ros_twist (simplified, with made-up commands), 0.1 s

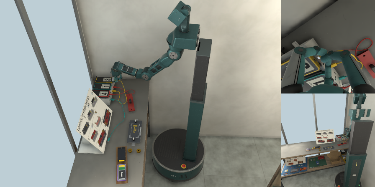R 608 -123 70, -1 -8 -100, -67 74 -5, 9, tips 0 -12 136, -11 -6 126, -12 7 136. Base. Camera -140 1567 1646, 22 -69 -69, -96 -26 -5

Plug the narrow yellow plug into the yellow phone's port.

twist: {linear: {x: 0.040, y: 0.014, z: -0.001}, angular: {x: -0.10, y: -0.07, z: 0.09}}
gripper: {position: 0.000}
thumb: {thumb_x: 0.000, thumb_y: 0.000, thumb_z: 0.000}
index: {index_x: 0.000, index_y: 0.000, index_z: 0.000}
middle: {middle_x: 0.000, middle_y: 0.000, middle_z: 0.000}
cmd_vel: {linear: {x: 0.000, y: 0.000}, angular: {z: 0.00}}
